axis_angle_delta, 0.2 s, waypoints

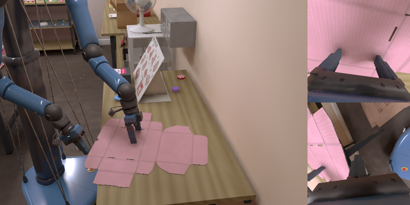R 348 -165 746, 51 14 -85, -81 -24 -53, 0. L 513 1 777, 13 4 -99, -28 96 0, 93. Base. Camera 1057 -952 1569, -37 79 -50, 91 42 -1

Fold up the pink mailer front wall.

right position: 1.6 1.0 -0.2; rotation: 0.44 0.84 -0.32 0.1; gripper: 0.0
left position: 0.0 0.1 -0.5; rotation: 0.88 0.24 0.40 0.1; gripper: 9.4
base: 0.0 0.0 0.0
